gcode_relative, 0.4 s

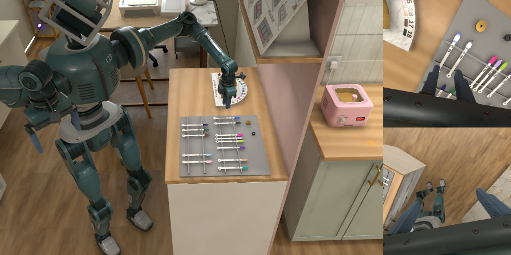R 375 -300 506, 0 0 -100, 0 -100 0, 110. L 339 530 116, -1 1 -100, 87 -49 -1, 30. Base. Camera 1137 -554 1191, -51 53 -68, 73 68 -1

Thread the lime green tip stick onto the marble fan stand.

T2 G91 G1 X59.1 Y-68.4 Z-16.9 A-0.2 B-0.1 C-8.7 S29.9
